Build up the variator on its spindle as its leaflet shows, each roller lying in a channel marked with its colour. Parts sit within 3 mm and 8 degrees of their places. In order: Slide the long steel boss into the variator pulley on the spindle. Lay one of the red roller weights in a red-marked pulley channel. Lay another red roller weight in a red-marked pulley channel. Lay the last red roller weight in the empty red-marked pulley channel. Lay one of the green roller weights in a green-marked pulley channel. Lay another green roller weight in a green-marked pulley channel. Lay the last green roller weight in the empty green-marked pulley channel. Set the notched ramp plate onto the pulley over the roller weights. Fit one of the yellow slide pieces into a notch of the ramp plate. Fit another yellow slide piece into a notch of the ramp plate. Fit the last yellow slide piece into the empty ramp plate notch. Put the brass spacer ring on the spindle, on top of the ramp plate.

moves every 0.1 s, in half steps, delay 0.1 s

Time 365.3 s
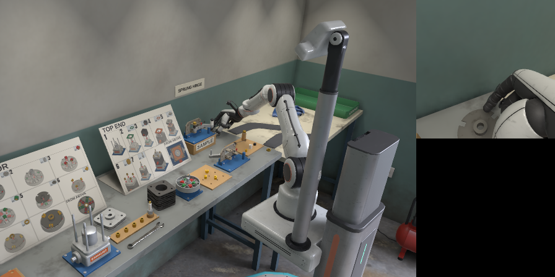C525 R516715727442581488481501598042t523524677i523611679m509561593r486558583l470558575e583617613

R499470494
R501450490500500500500t502534492m500502498r500502498l500501498
R509442483
R512446477
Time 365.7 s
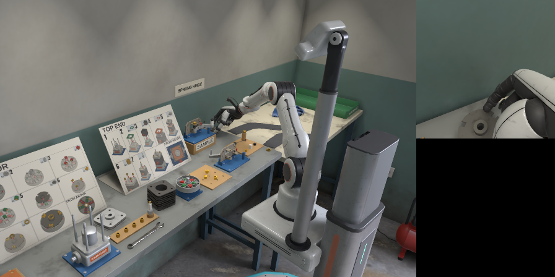C525 R516709726442581488481501598042t522524677i523611679m509563590r486560580l469559573e584614611

R512450475t502533492i502467492r500501499
R512452473
R512452473
R512450473
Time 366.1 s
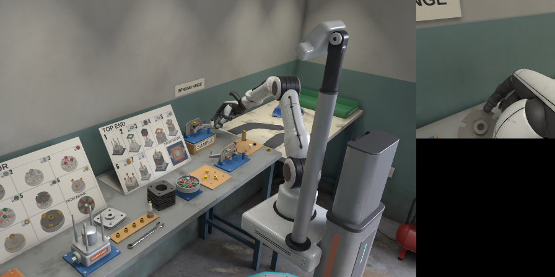C525 R519698721442581488481501598043t522523677i522611679m509564589r486561579l469560572e585607605

R511450471
R513450471
R514450473
R510434473500498500500
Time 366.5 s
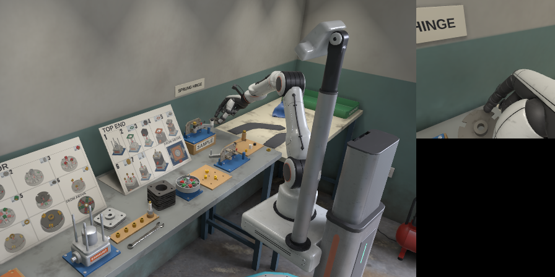C525 R522688715443581488481501598043t522523677i521611679m509564589r486561579l469560572e587600597

R504404474502496498500
R488400457504494498500
R465426425504490498500
R445458401504488500500
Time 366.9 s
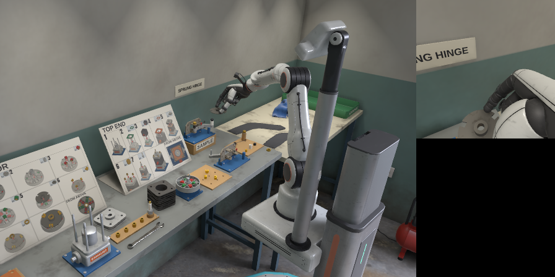C525 R521670707444582488479499598043t522523677i521611679m509564589r486561579l469560572e589593587

R438474393506486501500
R438482387506484501500
R442486387506480499500
R450492386504472498500
